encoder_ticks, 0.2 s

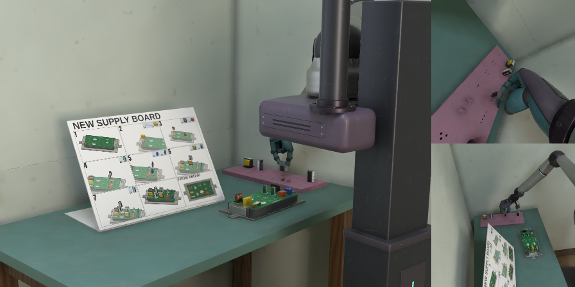R joints 58 77 31 75 -11 3 -61, 584 -338 66, 3 -21 -98, 99 16 0, 10, tips 15 30 124, 15 65 126, 7 44 68, -10 41 61, -22 40 55. Torso joints 865. Base. Camera -822 1010 513, 78 -59 -20, -60 -80 0
2712,2929,2399,2904,1924,2084,1356,10,15,30,124,15,65,126,7,44,68,-10,41,61,-22,40,55,865,0,0,2048

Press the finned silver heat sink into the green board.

2829,2911,2528,3026,1818,2167,1215,0,16,34,123,16,60,125,7,44,68,-10,41,61,-21,40,55,865,0,0,2048
